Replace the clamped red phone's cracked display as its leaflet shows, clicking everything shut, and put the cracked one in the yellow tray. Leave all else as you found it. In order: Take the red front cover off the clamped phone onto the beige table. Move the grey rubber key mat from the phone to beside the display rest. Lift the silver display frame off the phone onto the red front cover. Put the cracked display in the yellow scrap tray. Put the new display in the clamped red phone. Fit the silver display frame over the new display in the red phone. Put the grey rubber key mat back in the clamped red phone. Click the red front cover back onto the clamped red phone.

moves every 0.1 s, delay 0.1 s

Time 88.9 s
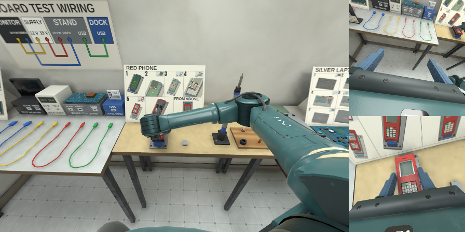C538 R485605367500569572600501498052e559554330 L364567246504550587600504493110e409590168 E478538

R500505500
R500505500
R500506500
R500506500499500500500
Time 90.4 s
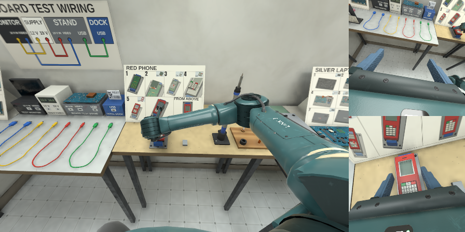C538 R485607367501569572600501498067e559555330 L364567246504550587600504493110e409590168 E478538

R500480499
R500469492e501482503
R500463484
R499461477
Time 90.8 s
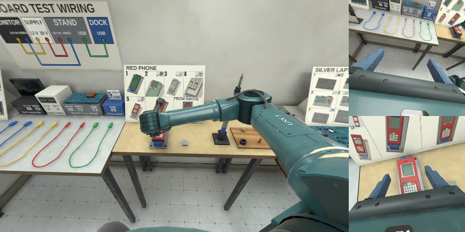C538 R485597365500569572600501499089e559549331 L364567246504550587600504493110e409590168 E478538

R499463473
R499467473e493475502
R499471476e493468502 Le500500501
R500480482e493474500
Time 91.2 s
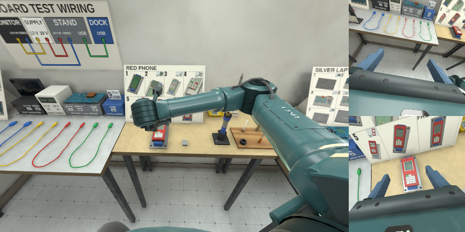C538 R485584355500569572600501499089e558542332 L364567246504550587600504493110e409590168 E478538

R500487489e497483500
R500494495e499492500
Re500496500
hold
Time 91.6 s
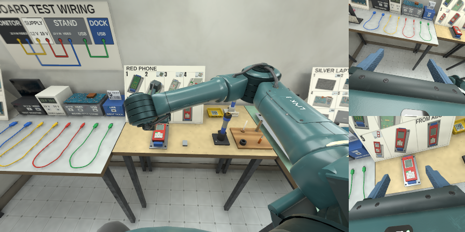C538 R485578350501569572600501499089e557534332 L364568246504550587600504493110e409591168 E478538

hold
hold
hold
hold
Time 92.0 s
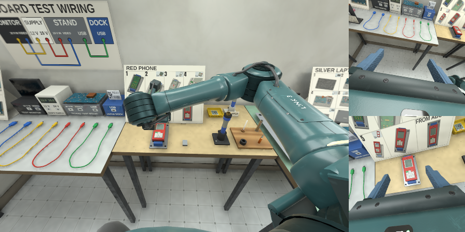C538 R485577350501569572600501498089e557534332 L364567246504550587600504493110e409590168 E478538

hold
hold
hold
hold
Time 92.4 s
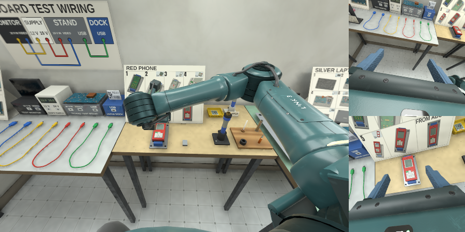C538 R485577350501569572600501498089e557534332 L364567246504550587600504493110e409590168 E478538

done
